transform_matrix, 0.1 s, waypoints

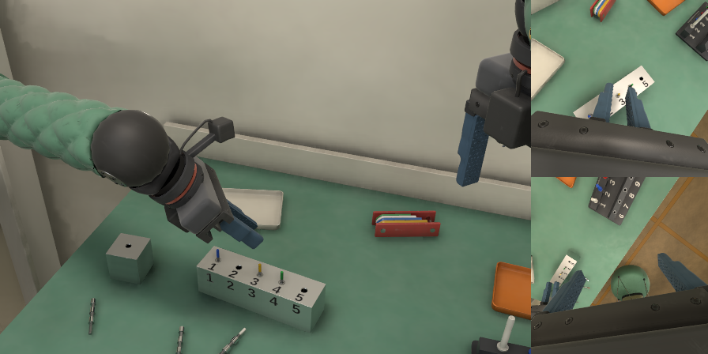R 847 -45 332, 0 0 -100, 0 -100 0, 110. L 726 254 126, 66 -11 -75, -17 -99 0, 20. Camera 467 -335 655, 36 74 -56, 90 -43 0
right matrix: 1.000 -0.001 -0.002 0.847 -0.001 -1.000 -0.002 -0.045 -0.002 0.002 -1.000 0.332; gripper: 0.110
left matrix: 0.737 -0.167 0.655 0.726 -0.124 -0.986 -0.111 0.254 0.665 0.001 -0.747 0.126; gripper: 0.020

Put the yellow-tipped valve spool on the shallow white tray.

right matrix: 1.000 -0.001 -0.001 0.846 -0.001 -1.000 -0.001 -0.045 -0.001 0.001 -1.000 0.333
left matrix: 0.708 -0.174 0.684 0.728 -0.126 -0.985 -0.121 0.249 0.694 0.000 -0.720 0.107
